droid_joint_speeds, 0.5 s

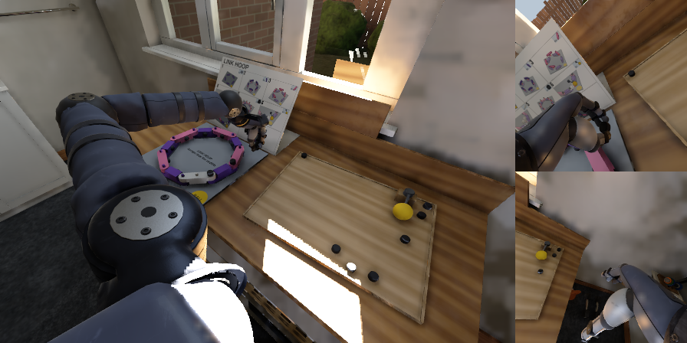R joints 111 36 -80 112 79 -96 74, 500 -97 1061, 0 0 -100, 100 0 0, 96, tips 15 -12 123, 21 106 124, 4 106 125, -13 107 122, -28 104 102. L joints 78 99 -89 100 72 -46 31, 446 590 820, 0 -1 -100, -93 -36 0, 14, tips 15 -30 125, 24 -58 125, 6 -59 126, -10 -43 56, -22 -42 51. Torso joints 567. Head 56 43. Camera 97 68 1283, 41 60 -69, 83 -56 0

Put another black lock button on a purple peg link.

[0.00, 0.00, 0.00, 0.00, 0.00, 0.00, 0.00, 0.00, 0.000, 0.000, 0.000, 0.000, 0.000, 0.000, 0.000, 0.000, 0.000, 0.000, 0.000, 0.000, 0.000, 0.000, 0.000, 0.00, 0.05, -0.01, -0.31, 0.14, 0.02, -0.13, 1.00, 0.000, 0.000, 0.000, 0.000, 0.000, 0.000, 0.000, 0.000, 0.000, 0.000, 0.000, 0.000, 0.000, 0.000, 0.000, -0.001, 0.00, 0.00]
